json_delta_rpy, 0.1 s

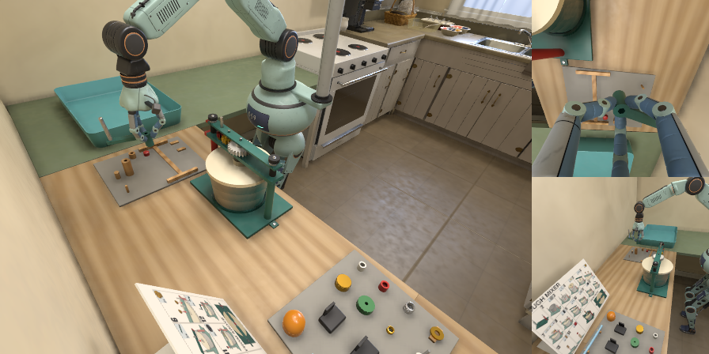R 604 101 224, 1 0 -100, 91 -42 1, 15, tips 0 -14 145, 14 8 146, -14 8 146. Base. Camera 828 817 661, -55 -53 -64, -74 67 7

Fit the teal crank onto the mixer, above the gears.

{"arm": {"position": {"x": -14.4, "y": 7.4, "z": 12.9}, "rotation": {"roll": -0.1, "pitch": 0.0, "yaw": 8.2}, "grip": 0.00}}
